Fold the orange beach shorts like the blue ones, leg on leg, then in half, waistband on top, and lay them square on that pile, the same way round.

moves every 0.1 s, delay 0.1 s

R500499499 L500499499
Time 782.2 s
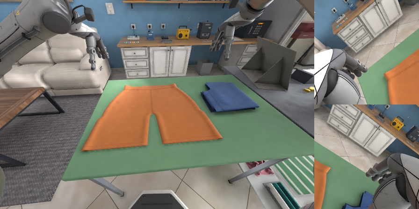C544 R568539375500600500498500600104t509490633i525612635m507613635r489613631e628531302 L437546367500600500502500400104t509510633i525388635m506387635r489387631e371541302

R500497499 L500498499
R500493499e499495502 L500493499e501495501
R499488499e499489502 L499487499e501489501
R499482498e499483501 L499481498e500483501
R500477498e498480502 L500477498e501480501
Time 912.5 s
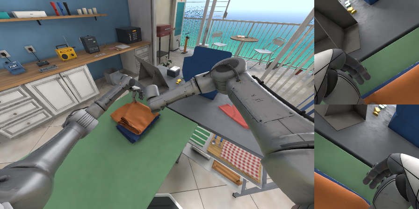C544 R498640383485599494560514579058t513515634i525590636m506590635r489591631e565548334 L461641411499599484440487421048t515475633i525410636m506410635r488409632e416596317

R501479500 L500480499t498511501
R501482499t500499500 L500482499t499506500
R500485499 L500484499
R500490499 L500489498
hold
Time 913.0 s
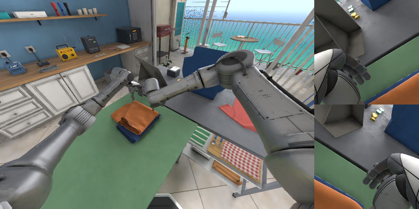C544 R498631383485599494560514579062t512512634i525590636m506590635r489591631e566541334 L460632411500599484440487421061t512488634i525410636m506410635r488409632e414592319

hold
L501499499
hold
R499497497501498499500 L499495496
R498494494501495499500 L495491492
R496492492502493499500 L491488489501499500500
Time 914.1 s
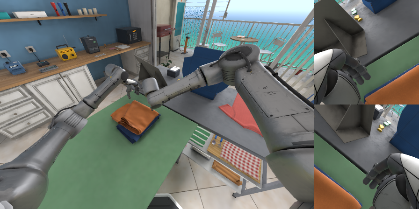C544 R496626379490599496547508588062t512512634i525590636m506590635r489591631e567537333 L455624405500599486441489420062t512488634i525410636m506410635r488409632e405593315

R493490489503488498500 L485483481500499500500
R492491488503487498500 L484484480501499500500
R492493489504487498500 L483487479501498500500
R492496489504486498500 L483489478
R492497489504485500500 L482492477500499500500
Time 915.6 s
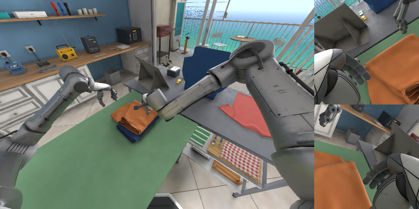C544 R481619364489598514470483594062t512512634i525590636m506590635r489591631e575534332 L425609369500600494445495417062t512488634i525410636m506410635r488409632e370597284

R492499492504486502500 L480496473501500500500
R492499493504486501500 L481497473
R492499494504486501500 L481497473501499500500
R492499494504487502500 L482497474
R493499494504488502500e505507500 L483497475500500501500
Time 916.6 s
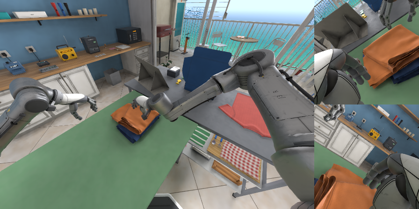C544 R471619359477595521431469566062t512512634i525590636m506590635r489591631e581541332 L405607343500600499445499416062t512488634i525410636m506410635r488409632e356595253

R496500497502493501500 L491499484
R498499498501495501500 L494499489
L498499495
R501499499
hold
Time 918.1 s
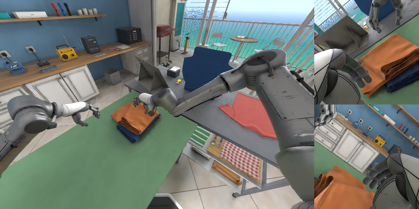C544 R476616362475595520426468559062t512512634i525590636m506590635r489591631e587540330 L414613337508599512445515418046t513480634i525419636m506419635r489418632e359606242

R515491508e507490496 L529513500508501495500t500499500i500500499m500501500
R516491508499501499500e510489495 L530514501509501494500i500499500
R517492508499501499500e508490495 L529515502509501494500m500499500
R517491508499502499500e508491495 L529515503508501494500m500499500
R516491508e507490495 L529515504508501495500
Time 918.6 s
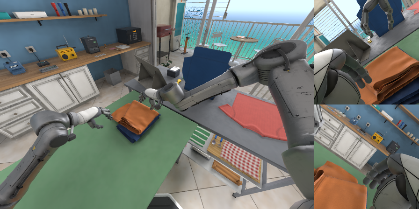C544 R484612367477595519427470562062t512512634i525590636m506590635r489591631e592534328 L429620339519595527446532423043t514479634i525419635m506420635r489418632e371621238

R516492508500501499500 L528515505507502496500
R516492508500501499500 L527515505506502496500
R515492508499502499500 L526515506505501496500e529522499
R515492507 L525515506505501497500
R514493506499501499500 L523514506505501497500
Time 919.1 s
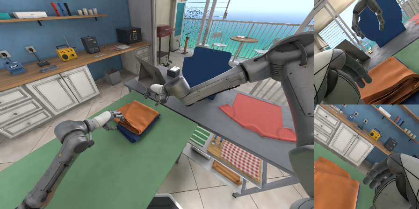C544 R492608372479596519428472564062t512512634i525590636m506590635r489591631e596528325 L444628343527589536447545428044t514479634i525419636m506419635r489418632e385634236

R513493506 L520512506504500497500
R511494505500501499500 L518511506504500497500
R509495505 L516510506503501498500
R507495504500501500500 L512509504503501498500
L507504502
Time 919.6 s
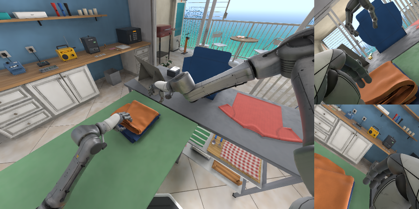C544 R497605375480596518429473565062t512512634i525590636m506590635r489591631e599524322 L454635347531586542448552432044t514479634i525419636m506419635r489418632e396641235

R502498499 L503501500
hold
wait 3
R500500499 L499499499
hold
hold
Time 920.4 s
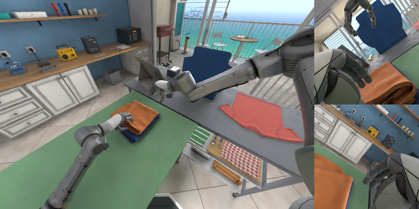C544 R498605376480596518429473565062t512512634i525590636m506590635r489591631e600524322 L455636347532585543449553433044t514479634i525419636m506419635r489418632e397641234

hold
L501501499
L501503500
R500499499 L501504501
L502504501
L502504501
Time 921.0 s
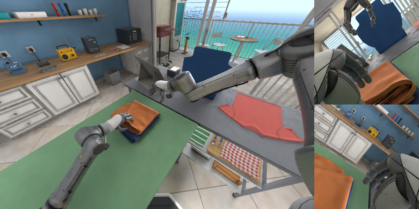C544 R498605376480596518429473565062t512512634i525590636m506590635r489591631e599524322 L455637347532585542448553433044t514479634i525419636m506419635r489418632e398642234

L502504501
L503504501
L503504501
L503503502
L503503502
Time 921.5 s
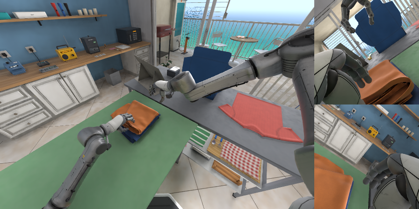C544 R498605376480596518429473565062t512512634i525590636m506590635r489591631e599524322 L456640349532585543449553433044t514479634i525419636m506419635r489418632e399642235

L503503502
L503503502
L503503503
L503502503499500500500
L504502503
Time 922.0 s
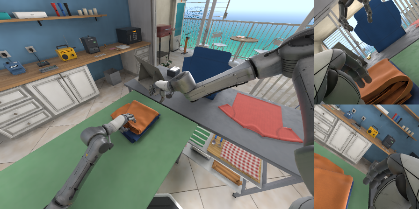C544 R498605376480596518429473565062t512512634i525590636m506590635r489591631e599524322 L457642350532585543448553433044t514479634i525419636m506419635r489418632e400643236

L504502503500500500500
L504501504
L504500504
L504500504
L503499504
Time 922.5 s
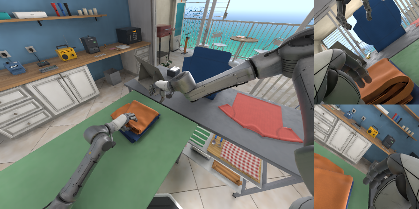C544 R498605376480596518429473565062t512512634i525590636m506590635r489591631e599524322 L459643352532585542448553432044t514479634i525419636m506419635r489418632e402643238

L503499503
L504499503
L504499504
L504499504
L504500504
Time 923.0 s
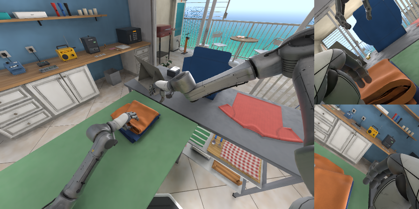C544 R498605376480596518429473565062t512512634i525590636m506590635r489591631e599524322 L461643355532585542448553432044t514480634i525419636m506419635r489418632e404644241

L504500503
Lt500499501
hold
hold
hold
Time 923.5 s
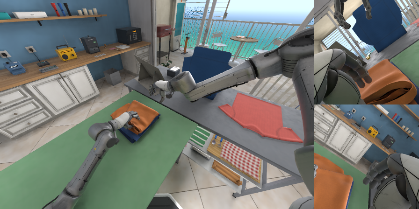C544 R498605376480596518429473565062t512512634i525590636m506590635r489591631e599524322 L462643356532585542448553432044t514480635i525419636m506419635r489418632e405644243

L500499500
Lt500499499e477489506
Le455477512
Lt500499499e450470515
L500500499e454468517
Lt500499500e460468519
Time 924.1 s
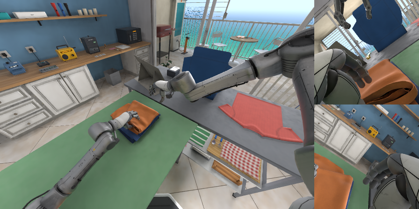C544 R498605376480596518429473565062t512512634i525590636m506590635r489591631e600524322 L462643356531585542448552432044t514479634i525419636m506419635r489418632e391636246

Le465468519
Le470468520
Le475469520
Le479471520
Le482472520
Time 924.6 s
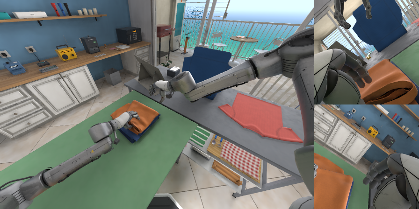C544 R498605376481596518429473565062t512512634i525590636m506590635r489591631e600524322 L462643356531585542448552432043t514479634i525419636m506419635r489418632e373620255

Le489480514
hold
hold
hold
Lt500501500
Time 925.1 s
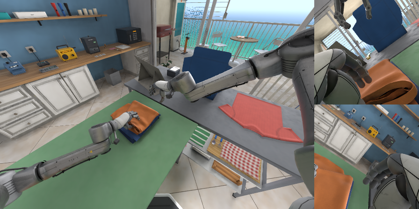C544 R498605375481596518429473565062t512512634i525590636m506590635r489591631e600524322 L462643356532585542448553432043t514479634i525419636m506419635r489418632e368612260

Lt500498500i500503500m500502500r500503500
L500500498t501496500i500505500m500505500r500505500
L500501498i500505500r500506500
L499501497t501496500i500505500m500505500r500506500
Lt501496500i500505500m500505500r500506500
L499501497i500506500m500505500r500506500
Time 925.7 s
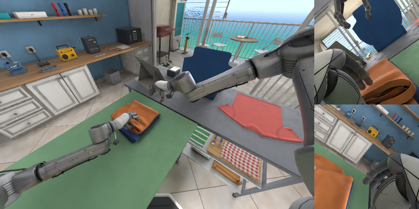C544 R498605375480596518429473565062t512512634i525590636m506590635r489591631e600524322 L462644356532585542448553432033t514475634i525426636m506425635r489426632e368612259

Lt501496500i500506500m500505500r500506500
L500501498t501496500i500506500m500505500r500506500
L500501498t501496500i500506500m500505500r500506500
L499501497t501496500i500506500m500505500r500506500
L499501497t501496500i500506500m500505500r500506500
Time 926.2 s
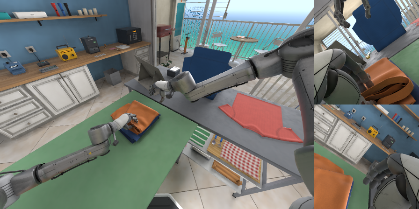C544 R498605376480596518429473565062t512512634i525590636m506590635r489591631e600524322 L461645355532585542448553432019t515469634i525435636m506433635r489435632e367613258

L500501497t501496500i500506500m500505500r500506500
L500501497t501496500i500506500m500505500r500506500
L500501497t501496500i500506499m500505500r500506500
L499501498t501496500i500507499m500505500r500506500
L499501498t501496500i500506499m500505500r500505499
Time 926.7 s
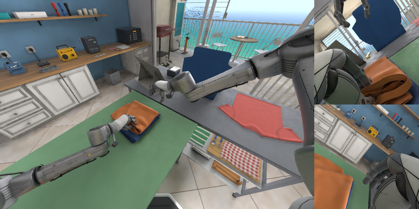C544 R498605376481596518429473565062t512512634i525590636m506590635r489591631e600524322 L461645354532585542448553432005t516463634i525443636m506441635r489444632e367613257

L500501497t501495500m500505500
Lt501495500m500506499
Lt501494500i499503499m500506499r500501500
Lt501495498i498505498m500503498
Lt502480493i496514495m499508496
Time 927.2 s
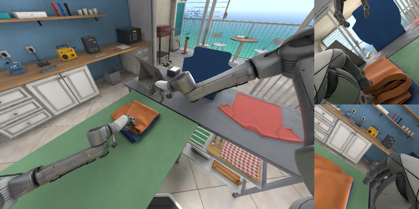C544 R498605376480596518429473565062t512512634i525590636m506590635r489591631e600524322 L460646353532585542448553433001t516462635i526444636m507444637r489448631e367613256

Lt504466485i494521491m499512494
Lt506459480i493523488m499514493
Lt505459480
Lt505460480
Lt505461480
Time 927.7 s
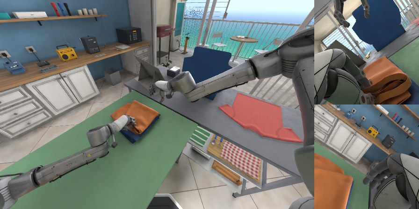C544 R498605376481596518429473565062t512512634i525590636m506590635r489591631e600524322 L460646353532585542448553432000t517460635i526445636m509445636r489448631e367613256

Lt505461480
L500500499501500499500t505461480
L499499498t505461480
L498499496502500499500t505461480
L498499495503500498500t505461480
L497499494503500497500t505461480
L497499493503500497500t505461480
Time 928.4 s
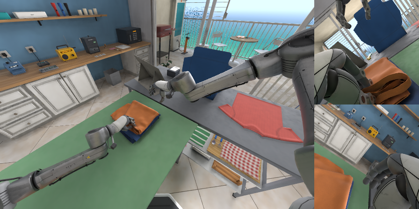C544 R498605375480596518429473565062t512512634i525590636m506590635r489591631e600524322 L460646352534583544450556434000t517460635i526445636m509445637r489448631e368615252

L497499493504500497500t505461480
L496499493504500497500t505461480
L495500492504500497500t505461480
L495500492504500497500t505461480
L496500493505500497500t505461480
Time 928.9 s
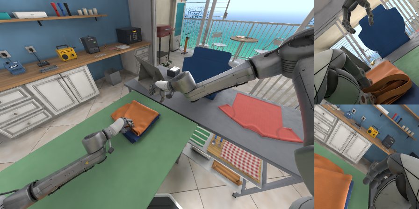C544 R498605376480596518429473565062t512512634i525590636m506590635r489591631e600524322 L457645349538578549453563438000t517460635i526445636m509445637r489448631e370620243

L496500493505500497500t505461480
L496501492504500497500t505461480
L495501492504500497500t505461480
L496501493504500497500t505461480
L496501494503500497500t505461480
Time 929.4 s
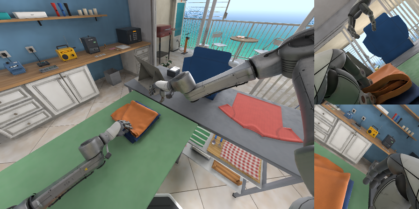C544 R498605376480596518429473565062t512512634i525590636m506590635r489591631e600524322 L455645346543571556457571444000t517460634i526444636m509445637r489448631e376627230

L497501495503500497500t505461480
L497501495503500498500t505461480
L498501496502499499500t505461480
Lt505461480
Lt505461480
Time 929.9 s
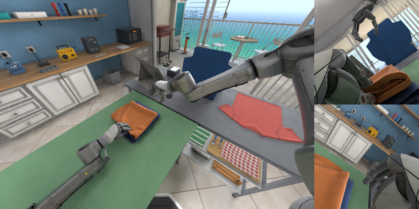C544 R498605376480596518429473565062t512512634i525590636m506590635r489591631e600524322 L453646344545567559460575447000t517460634i526444636m509445637r489448631e379629226

L500499499t505461480
Lt505461480
Lt505463482i493524489m497513493r500499500
L501498499498501502500t502478490i497511495m497503496r500492501
L501498499495501504500t499502498i499491500m498487499r500480501
L501498500494500504500t497516500i500479500m499479500r500477500
L500497500494500504500t497519500i500479499m498483499
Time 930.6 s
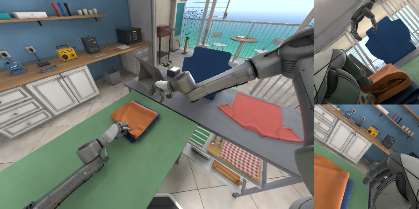C544 R498605376480596518429473565062t512512634i525590636m506590635r489591631e599524322 L453646344544570557457572445001t517459633i526442636m508441636r489440632e376627228

L501497499494500505500t497517501i499484499m499488500r500491499
L501498499495500505500i499494499
L501499499495500504500t499508501i499499500m500498500
L500498500494500504500t500502500i500501500
L500497500494500505500t500498500
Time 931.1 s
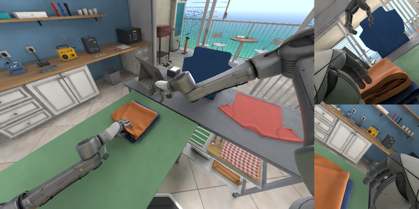C544 R498605376481596518429473565062t512512634i525590636m506590635r489591631e600524322 L453646344538578549452562438041t514479634i525421635m507422636r488422631e368618236

L501497499495501505500
L501498499495501505500e487478523
L501498500494500504500t500499500
L501498500494500504500
L501498500494500504500
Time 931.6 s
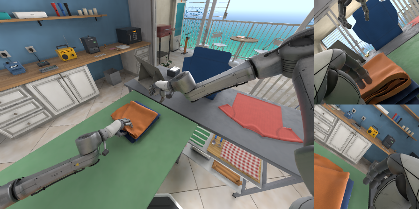C544 R498605376481596518429473565062t512512634i525590636m506590635r489591631e600524322 L453646344531586540448551432039t514477634i525422635m506422635r488422631e361608247

L501497500494500505500
L501498499495500504500
L500498499
hold
hold
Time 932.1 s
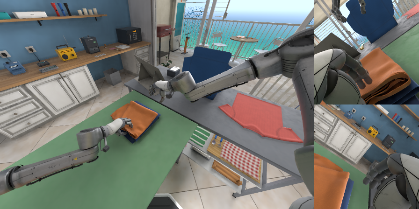C544 R498605375481596518429473565062t512512634i525590636m506590635r489591631e600524321 L453645343525591532445541428039t514477634i525422635m506422635r488422631e358600254

L501499499500500501500
hold
hold
hold
L500499499499500501500
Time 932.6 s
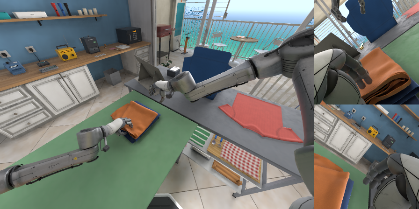C544 R498605376481596518429473565062t512512634i525590636m506590635r489591631e600524322 L453645343525591532444541428039t514477634i525422635m506422635r488422631e358599255

L500499499498500502500
L501500499497500502500
L501500499497500502500
L501499499497500502500
L501499499497500502500
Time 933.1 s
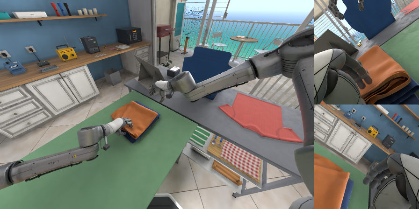C544 R498605376481596518429473565062t512512634i525590636m506590635r489591631e600524321 L452646343522593528443536426039t514477634i525422635m506422635r488422631e357596258

L501499499497500503500
L501499499497500503500
L500499499497500503500
L500499499497500503500
L500499498496500503500
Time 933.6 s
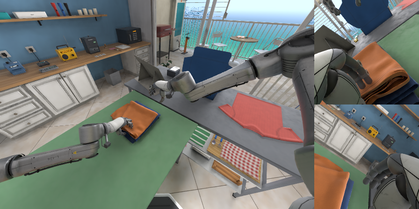C544 R498605375481596518429473565062t512512634i525590636m506590635r489591631e600524322 L452646343517596523442529424039t514477634i525422635m506422635r488422631e357592263

L500499498496500503500
L500500498496500503500
L500499499496500503500
L500499498496500503500
L499500497496500503500
